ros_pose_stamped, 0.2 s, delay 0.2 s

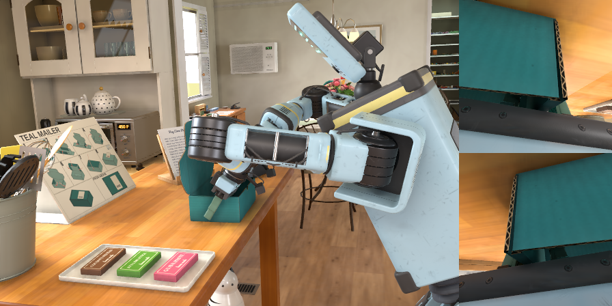R 566 -102 936, 52 4 -85, -20 98 -7, 32. L 524 117 937, 51 16 -85, -19 98 7, 34. Base. Camera -121 1285 1365, 44 -88 -19, -90 -43 -5
right_pose: {position: {x: 0.5658, y: -0.1015, z: 0.9361}, orientation: {x: -0.107, y: 0.957, z: -0.008, w: 0.269}}
right_gripper: {position: 0.0320}
left_pose: {position: {x: 0.5235, y: 0.1170, z: 0.9369}, orientation: {x: -0.081, y: 0.958, z: 0.059, w: 0.270}}
left_gripper: {position: 0.0342}
base: {forward: 0.0000, left: 0.0000, turn_left: 0.000}

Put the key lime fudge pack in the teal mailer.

right_pose: {position: {x: 0.5348, y: -0.1080, z: 1.0003}, orientation: {x: -0.114, y: 0.956, z: 0.008, w: 0.271}}
right_gripper: {position: 0.0557}
left_pose: {position: {x: 0.4917, y: 0.1117, z: 0.9987}, orientation: {x: -0.074, y: 0.955, z: 0.055, w: 0.283}}
left_gripper: {position: 0.0742}
